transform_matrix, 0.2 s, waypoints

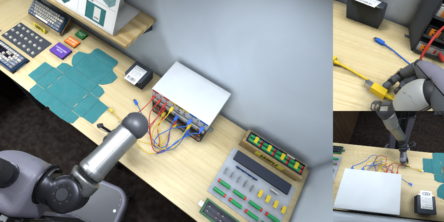R 452 -89 17, 24 42 -88, 87 -50 0, 14, tips 12 20 105, 13 58 105, 6 37 62, -9 34 56. Base. Camera 81 -424 1130, 44 12 -89, 36 -93 5
matrix: 0.440 0.866 0.237 0.452 0.760 -0.500 0.416 -0.089 0.479 -0.003 -0.878 0.017; gripper: 0.014; thumb: 0.012 0.020 0.105; index: 0.013 0.058 0.105; middle: 0.006 0.037 0.062; ring: -0.009 0.034 0.056
base: 0.000 0.000 0.000

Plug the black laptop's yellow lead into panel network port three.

matrix: 0.440 0.866 0.237 0.447 0.760 -0.500 0.416 -0.086 0.479 -0.003 -0.878 0.015; ring: -0.009 0.034 0.055
